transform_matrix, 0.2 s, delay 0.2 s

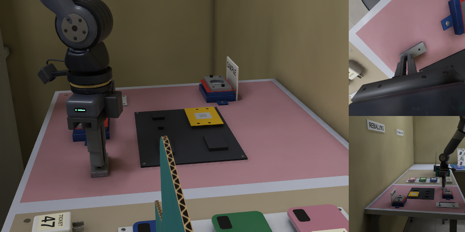R 360 -212 30, 1 1 -100, 54 84 1, 7. Camera 204 -869 368, 38 85 -37, 91 -42 -2
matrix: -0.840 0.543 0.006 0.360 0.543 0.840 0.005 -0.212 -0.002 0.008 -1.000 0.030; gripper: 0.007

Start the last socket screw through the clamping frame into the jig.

matrix: -0.985 0.175 0.005 0.361 0.175 0.985 0.007 -0.208 -0.004 0.008 -1.000 0.068; gripper: 0.000
